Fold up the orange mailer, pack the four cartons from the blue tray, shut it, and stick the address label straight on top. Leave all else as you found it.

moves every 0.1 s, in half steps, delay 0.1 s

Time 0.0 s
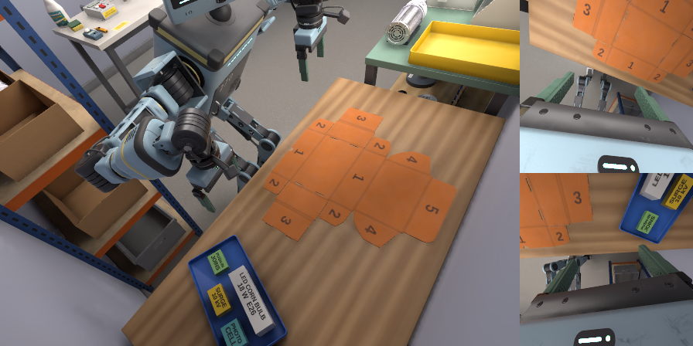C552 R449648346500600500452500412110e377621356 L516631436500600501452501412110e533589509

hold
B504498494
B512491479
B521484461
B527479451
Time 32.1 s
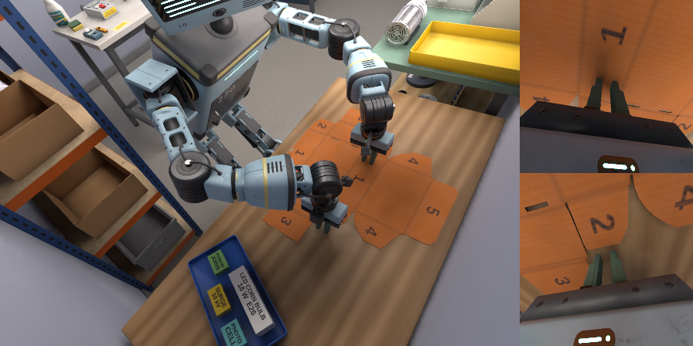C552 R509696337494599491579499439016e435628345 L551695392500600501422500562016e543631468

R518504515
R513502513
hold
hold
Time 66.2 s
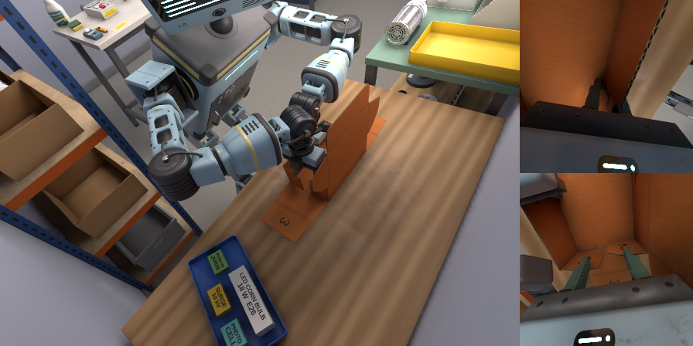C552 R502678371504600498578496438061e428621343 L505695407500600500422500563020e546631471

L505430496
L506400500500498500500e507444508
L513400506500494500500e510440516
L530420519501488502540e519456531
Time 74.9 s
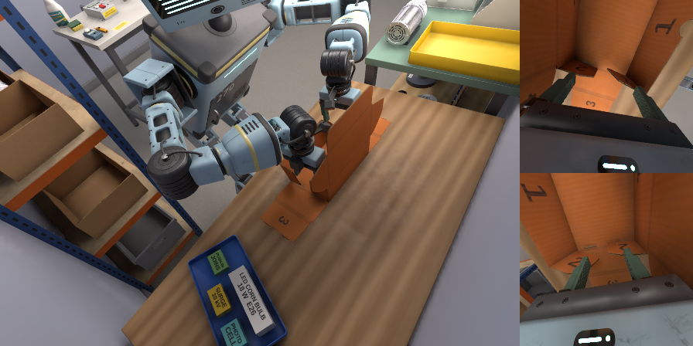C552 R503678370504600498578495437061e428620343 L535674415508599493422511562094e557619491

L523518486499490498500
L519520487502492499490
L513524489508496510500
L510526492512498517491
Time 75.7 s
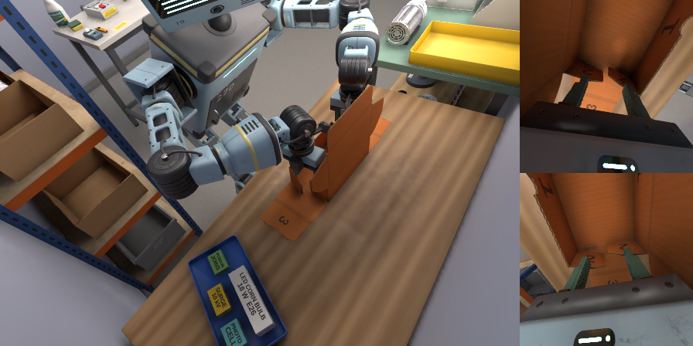C552 R503678370504600498578495437061e428620343 L539678413499600500419499558062e556623488

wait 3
R496502499507506508500
R491478499507512508500
R485474488504510505500
R479484476
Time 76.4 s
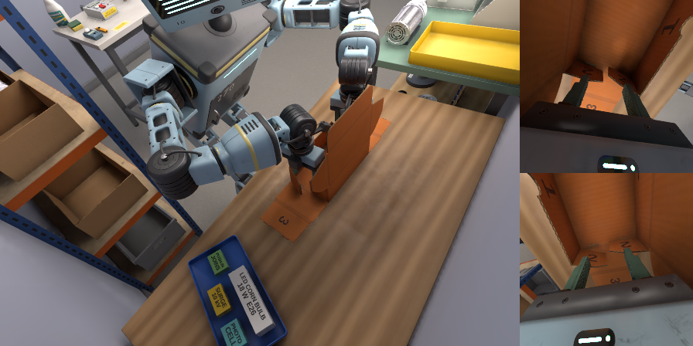C552 R501676371502600499575498434061e428619343 L539678413499600500419499558062e556623488

R474504467
R473522465
R486542477
R505552496e504516501
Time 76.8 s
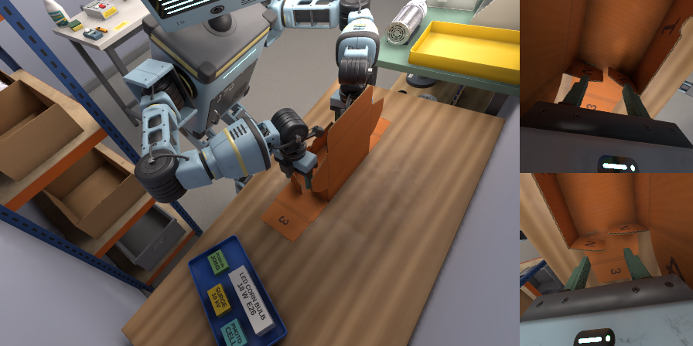C552 R495677364501600500574499433061e420621340 L539678413499600500419499558062e556623487

R520538514e525508506
R529518524
R524506519
R511500509502502499500
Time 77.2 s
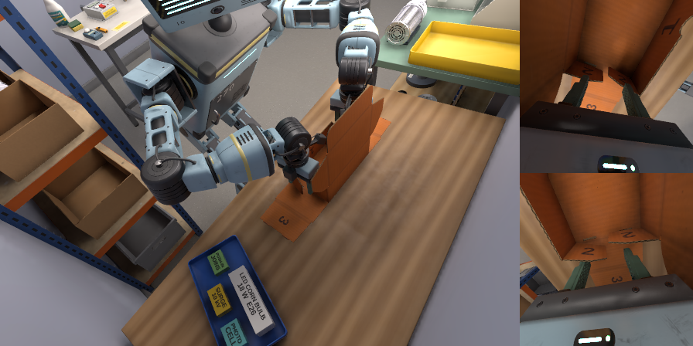C552 R498683367501600499574499433061e424622341 L539678413499600501419499558062e556623487

R482484489502514499500
R452466472502528499500
R439462464500542500500
R442468467500554500500
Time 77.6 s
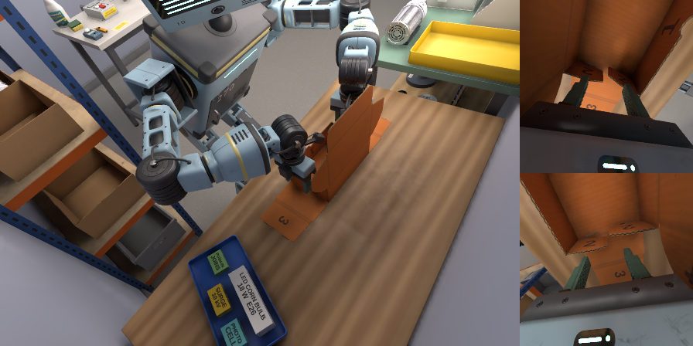C552 R491677364501600500564499423061e415620340 L539678413499600500419499558061e556623487

R450476466500562500500e439484494
R455488461498564501500e448486497 Le500506500
R460504452495564504500
R466518444491564505500
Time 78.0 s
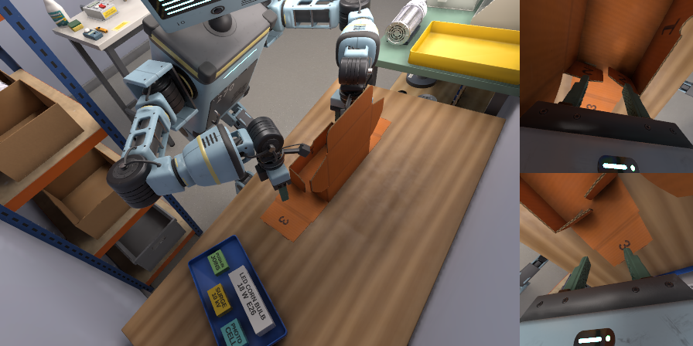C552 R481673358501600498528498404061e405618339 L539678413499600500419499558061e556622487

R471528440489564504500
R472532438488564502500
R472532438489564504500
R472530438489564504500e485506501
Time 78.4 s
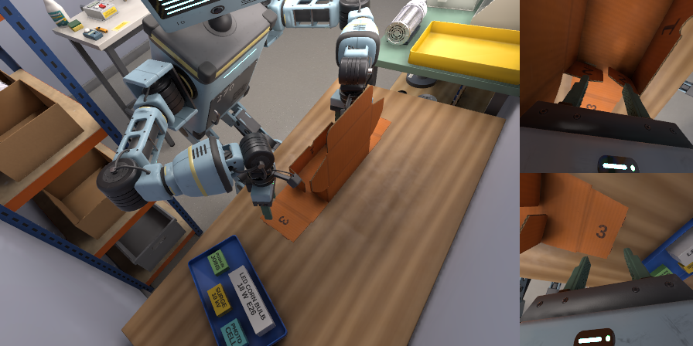C552 R473677346497600491479490403061e398620339 L539678413499600500419499558061e556622487

R472530438489562504500e485500501
R473532440489558504500
R484538459492536503500
R497544480498512501500
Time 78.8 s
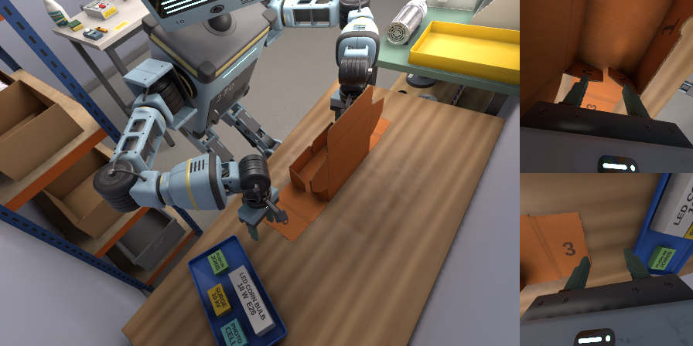C552 R466685331487598485435481426061e396622339 L539678413499600500419499558061e556621487

R503540490
R504536494
R503532497
R503528497
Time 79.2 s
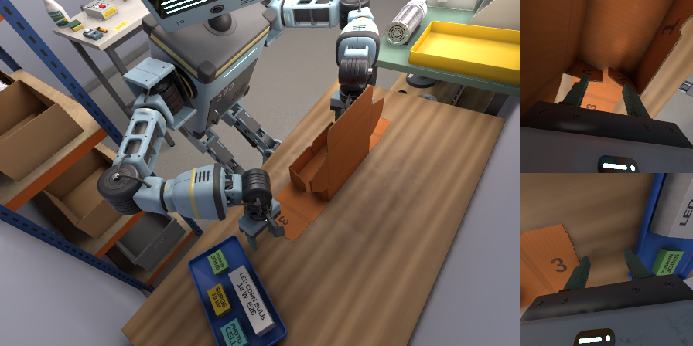C552 R465693330487598485434481427061e396625339 L539678413499600500419499558061e556621487

R503518497
hold
hold
hold
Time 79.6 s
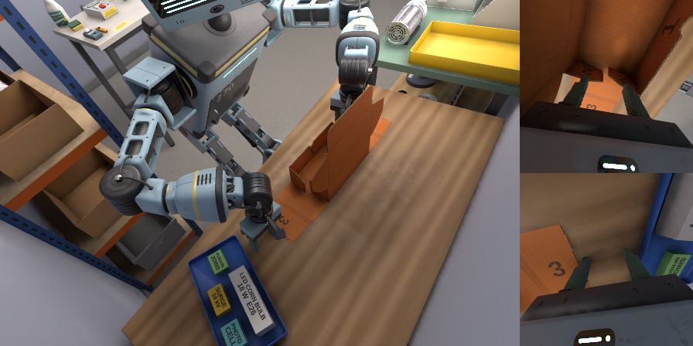C552 R465694330488598486434481427061e396625339 L539678413499600500419499558061e556621487

hold
R510508505
R517504511
R520504516
R517504513
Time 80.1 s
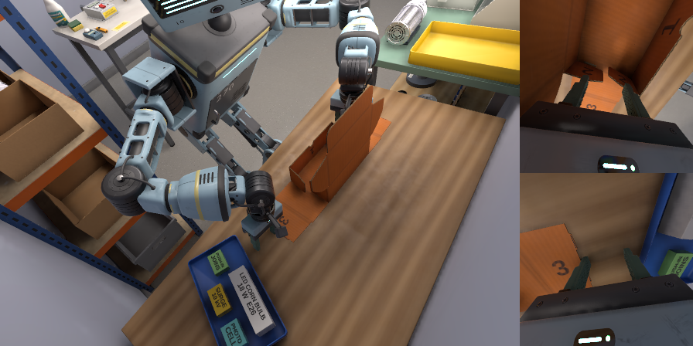C552 R467694331487598486434481427061e397625339 L539678413499600501419499558061e556621487

R511504509
R511504509
R511502509
R511498507
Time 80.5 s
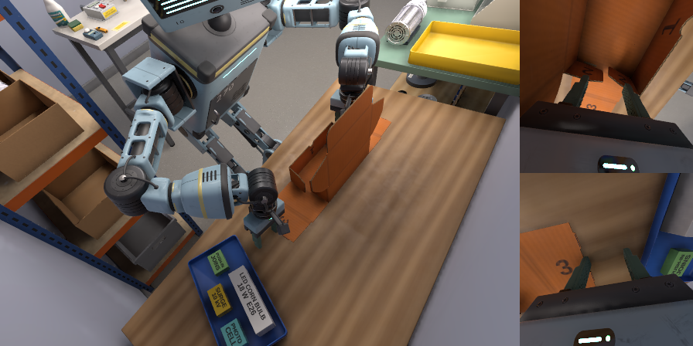C552 R468694332487598484434479428059e399626339 L539678413500600501419499558061e556621487

R511494507
R511488507
R511482509
R513480508
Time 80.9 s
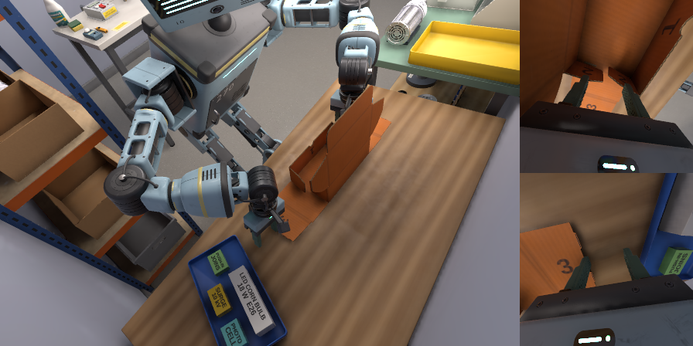C552 R468691332486598484434479428059e399625338 L539678413500600501419499558061e556621487

R513488508
hold
hold
hold
R515492512
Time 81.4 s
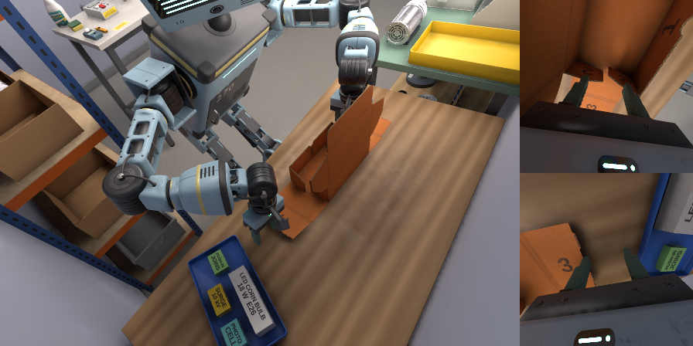C552 R468690333486598484434479428059e399624338 L539678413500600501419499558061e556621487

R518480515e506488500
R520476516e508486499
R521478518e513490500
R528478526e517486500
